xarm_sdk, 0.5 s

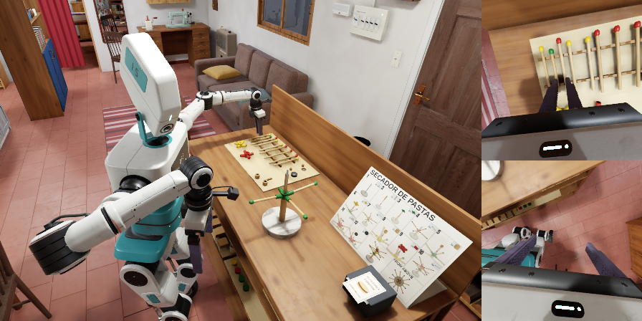R 295 -327 291, 0 0 -100, 0 -100 0, 128. L 404 733 87, 15 9 -99, 50 -87 0, 20. Base. Camera 449 -853 949, -8 82 -56, 99 11 1
right.set_servo_cartesian([294.6, -326.6, 290.9, -179.9, -0.1, 0.0])
right.set_gripper_position(850)
left.set_servo_cartesian([404.2, 733.4, 87.4, -179.7, -9.8, 29.7])
left.set_gripper_position(130)
base.move(0.0, 0.0, 0.0)

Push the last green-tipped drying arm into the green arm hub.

right.set_servo_cartesian([294.5, -326.8, 290.3, -180.0, 0.0, 0.0])
left.set_servo_cartesian([399.7, 751.4, 63.7, -179.6, -10.0, 31.1])
